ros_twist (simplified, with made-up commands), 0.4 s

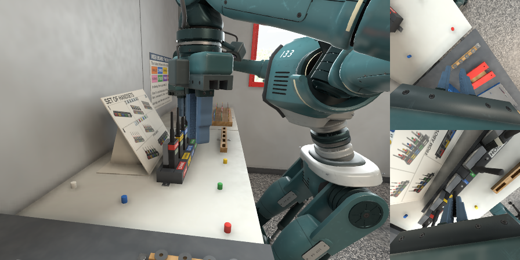R 453 -100 191, 0 0 -100, -60 -80 0, 7. L 329 395 252, 0 0 -100, -57 82 0, 22. Base. Camera 288 727 346, 13 -96 -26, -99 -14 2

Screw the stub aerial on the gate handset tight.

right_twist: {linear: {x: 0.001, y: -0.001, z: 0.000}, angular: {x: -0.01, y: -0.01, z: -2.17}}
right_gripper: {position: 0.000}
left_twist: {linear: {x: 0.000, y: 0.000, z: 0.000}, angular: {x: 0.00, y: 0.00, z: 0.00}}
left_gripper: {position: 0.022}
cmd_vel: {linear: {x: 0.000, y: 0.000}, angular: {z: 0.000}}
